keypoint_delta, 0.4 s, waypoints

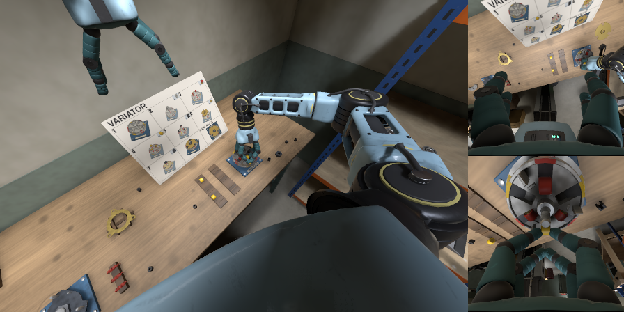R 59 530 343, 11 91 -40, 97 0 26, 9, tips 18 -13 131, 19 13 131, -19 4 131, -19 -7 130. L -188 166 303, 0 100 0, 89 0 45, 112, tips 19 66 131, 19 -66 131, -19 -66 131, -19 66 131. Base. Camera 620, 0 83 55, 100 0 0

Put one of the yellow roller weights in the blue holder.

R501513500494500499503500501t500498500i500502500m500502500r500498500 L500500500500500500500500500 B500500499
